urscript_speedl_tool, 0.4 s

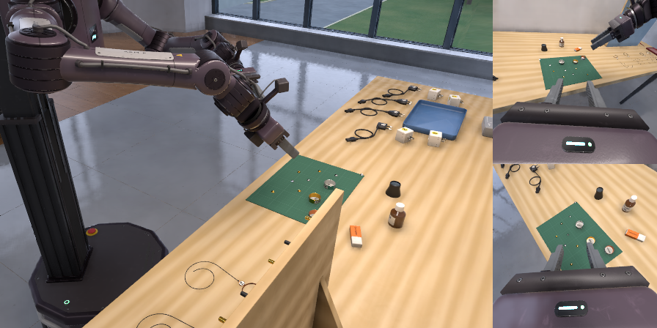R 102 456 830, 60 73 33, 43 5 -90, 45. L 31 441 1075, 48 38 -79, -84 -8 -54, 45. Camera 602, 1 52 85, 100 -1 0

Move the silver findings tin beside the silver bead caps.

speedl(in_tool([0.058, 0.026, 0.232, -0.06, -0.01, -0.03]), a=5) # right
rq_move(151) # right
speedl(in_tool([-0.091, -0.004, 0.181, 0.25, -0.19, 0.02]), a=5) # left
rq_move(151) # left
